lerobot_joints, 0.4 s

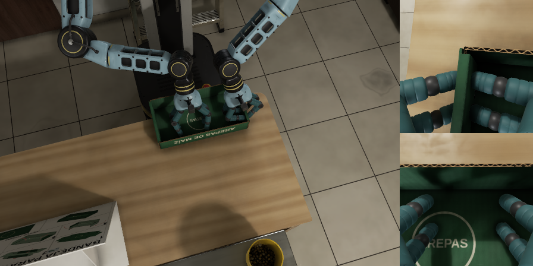R joints 53 24 -77 95 -156 77 -18, 550 -50 26, 57 -1 -82, -1 -100 0, 69, tips 19 -43 129, 19 43 129, -19 44 129, -19 -42 129. L joints 95 18 -126 89 -118 62 -2, 563 125 24, 45 21 -86, 9 -98 -20, 4, tips 19 10 105, 19 -11 106, -19 -11 106, -19 9 104. Torso joints 689. Base. Camera 997 -147 1165, -34 9 -93, 26 96 0
{"right_j1.pos": 53.2, "right_j2.pos": 23.7, "right_j3.pos": -77.0, "right_j4.pos": 94.8, "right_j5.pos": -156.4, "right_j6.pos": 77.1, "right_j7.pos": -18.0, "right_grip.pos": 62, "right_thumb_x.pos": 18.8, "right_thumb_y.pos": -42.7, "right_thumb_z.pos": 129.2, "right_index_x.pos": 18.6, "right_index_y.pos": 42.8, "right_index_z.pos": 128.8, "right_middle_x.pos": -18.6, "right_middle_y.pos": 43.5, "right_middle_z.pos": 128.7, "right_ring_x.pos": -18.6, "right_ring_y.pos": -42.2, "right_ring_z.pos": 128.8, "left_j1.pos": 95.2, "left_j2.pos": 17.8, "left_j3.pos": -126.5, "left_j4.pos": 88.8, "left_j5.pos": -118.0, "left_j6.pos": 61.9, "left_j7.pos": -2.0, "left_grip.pos": 4, "left_thumb_x.pos": 18.5, "left_thumb_y.pos": 9.7, "left_thumb_z.pos": 105.1, "left_index_x.pos": 18.6, "left_index_y.pos": -10.7, "left_index_z.pos": 106.1, "left_middle_x.pos": -18.6, "left_middle_y.pos": -10.8, "left_middle_z.pos": 106.0, "left_ring_x.pos": -18.6, "left_ring_y.pos": 9.2, "left_ring_z.pos": 103.6, "t1.pos": 688.9, "forward.pos": 0.0, "left.pos": 0.0, "turn_left.pos": 0.0}

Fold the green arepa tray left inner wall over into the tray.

{"right_j1.pos": 52.5, "right_j2.pos": 23.3, "right_j3.pos": -77.7, "right_j4.pos": 93.4, "right_j5.pos": -157.1, "right_j6.pos": 76.2, "right_j7.pos": -17.6, "right_grip.pos": 62, "right_thumb_x.pos": 18.7, "right_thumb_y.pos": -42.7, "right_thumb_z.pos": 129.3, "right_index_x.pos": 18.6, "right_index_y.pos": 43.3, "right_index_z.pos": 128.7, "right_middle_x.pos": -18.6, "right_middle_y.pos": 45.2, "right_middle_z.pos": 129.6, "right_ring_x.pos": -18.6, "right_ring_y.pos": -51.7, "right_ring_z.pos": 128.9, "left_j1.pos": 95.5, "left_j2.pos": 20.0, "left_j3.pos": -126.0, "left_j4.pos": 90.3, "left_j5.pos": -119.0, "left_j6.pos": 59.0, "left_j7.pos": -2.5, "left_grip.pos": 0, "left_thumb_x.pos": 18.5, "left_thumb_y.pos": 1.5, "left_thumb_z.pos": 99.1, "left_index_x.pos": 18.6, "left_index_y.pos": 2.5, "left_index_z.pos": 96.1, "left_middle_x.pos": -18.6, "left_middle_y.pos": 1.8, "left_middle_z.pos": 97.7, "left_ring_x.pos": -18.6, "left_ring_y.pos": 0.0, "left_ring_z.pos": 99.7, "t1.pos": 688.3, "forward.pos": 0.0, "left.pos": 0.0, "turn_left.pos": 0.0}
